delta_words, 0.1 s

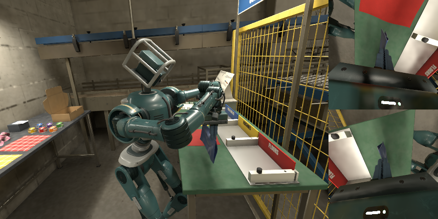R 205 379 713, 0 100 -1, -100 -1 -1, 2. L 204 377 881, -1 100 1, 100 1 1, 2. Base. Camera 559, -2 30 95, 100 7 0

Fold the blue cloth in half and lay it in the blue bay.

R away 1 tipaway 0 close 2 L away 1 tipaway 0 close 2 B496516510
